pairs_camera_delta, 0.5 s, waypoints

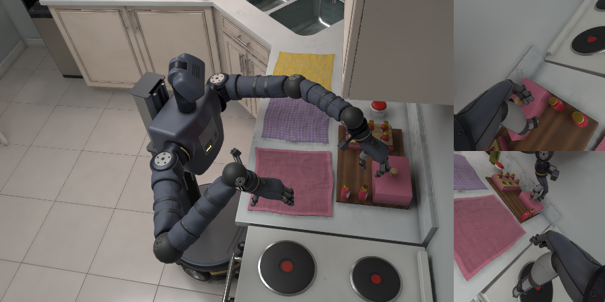R 144 159 1300, 11 63 77, 98 -20 3, 96, tips 15 -12 123, 21 106 124, 4 106 125, -13 107 122, -28 104 102. L 502 66 1388, 11 63 77, -81 -39 43, 33, tips 15 -23 124, 24 -71 125, 6 -70 125, -10 -40 66, -21 -39 59. Base. Camera 2196, -11 -63 -77

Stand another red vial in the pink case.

R: position x=+0 y=+0 z=+0 | L: position x=-21 y=+46 z=-9 rotation rx=-0.1 ry=+0.1 rz=-0.1 thumb thumb_x=+0 thumb_y=+0 thumb_z=+0 index index_x=+0 index_y=+0 index_z=+0 middle middle_x=+0 middle_y=+1 middle_z=+0 little little_x=+0 little_y=+0 little_z=+0
